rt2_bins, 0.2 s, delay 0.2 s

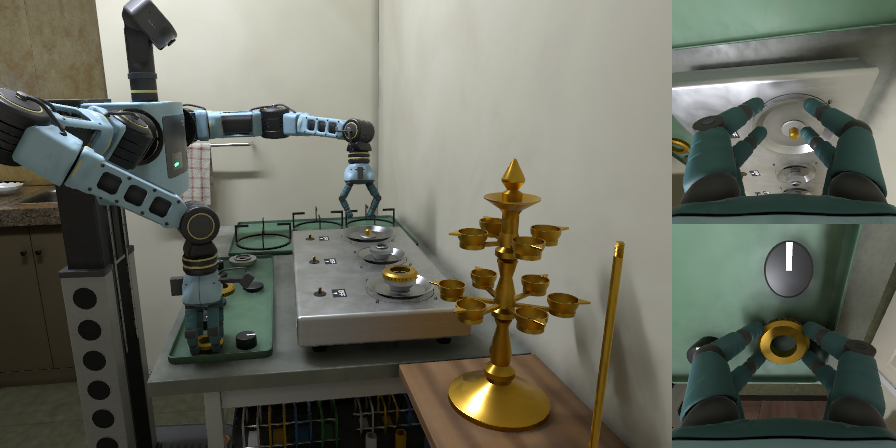R 251 -425 878, 0 0 -100, 8 -100 0, 40, tips 19 -29 130, 19 27 130, -19 28 130, -19 -29 131. L 578 63 992, -1 -19 -98, 100 -4 0, 40, tips 19 28 131, 19 -28 131, -19 -28 131, -19 28 131. Base. Camera 450 -1253 1302, 5 97 -25, 100 -5 -2

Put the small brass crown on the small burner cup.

0 145 139 154 128 128 128 198 128 128 128 128 128 128 128 128 128 128 128 128 128 128 128 128 128 128 162 128 128 128 128 128 128 128 128 128 128 128 128 128 128 128
